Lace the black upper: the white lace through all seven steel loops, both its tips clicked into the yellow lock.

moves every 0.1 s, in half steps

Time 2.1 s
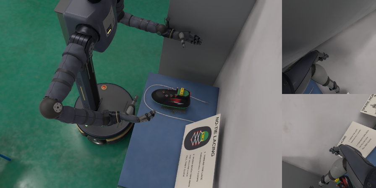C561 R517811408568483571573506432096t515488623i521606624m504606625r487607622l472604602e418761378 L590827521545490411410494456096t515512623i521394624m504394625r487393622l472396602e476838586

hold
B500500498
B500500494
B500500488
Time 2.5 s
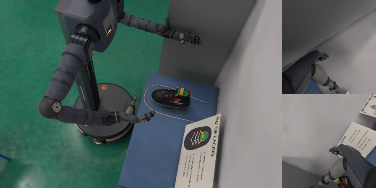C561 R516811407569483570572506431096t515488623i521606624m504606625r487607622l472604602e417761378 L591827519544490410410494457096t515512623i521394624m504394625r487393622l472396602e476838586

B500500481
B500500474
R498500499 B500500468
L499500497 B500500463
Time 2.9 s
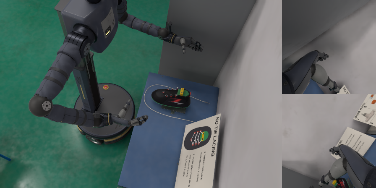C561 R508811402573483566567506426096t515488623i521606624m504606625r487607622l472604602e407761380 L590827509537490408407494463096t515512623i521394624m504394625r487393622l472396602e481838583

R498500499 B500500458
B500500453
B500500448
B500500443
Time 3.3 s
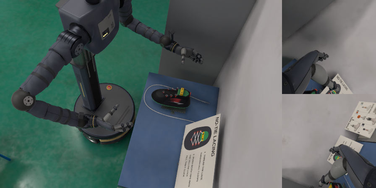C561 R489811392583483553554506416096t515488623i521606624m504606625r487607622l472604602e388761386 L587827485522490403402494479096t515512623i521394624m504394625r487393622l472396602e490838576

R497500501 B500500438
B500500434
L498500499 B500500430
B500500427
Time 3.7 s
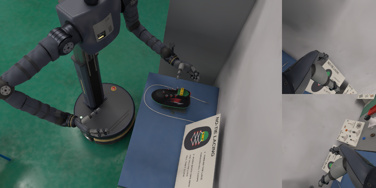C561 R462811385592483535536506407096t515488623i521606624m504606625r487607622l472604602e363761400 L578827455501490400400494499096t515512623i521394624m504394625r487393622l472396602e501838566

B500500424
L500498500 B500500421
B500500419
B500500418
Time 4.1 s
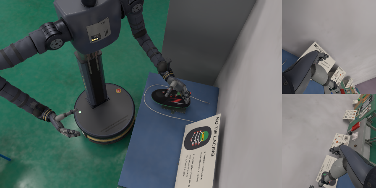C561 R430811384598483511513506401096t515488623i521606624m504606625r487607622l472604602e338761422 L559827424477490403403494523096t515512623i521394624m504394625r487393622l472396602e511838550

B500500416
B500500415
B500500415
B500500415
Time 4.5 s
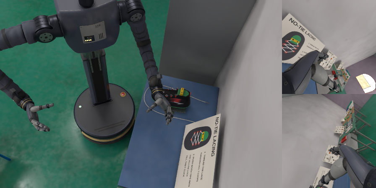C561 R397811392597483486487506401096t515488623i521606624m504606625r487607622l472604602e317761451 L532827397453490412412494547096t515512623i521394624m504394625r487393622l472396602e517838531

B500500416
B500500417
B500500418
B500500420
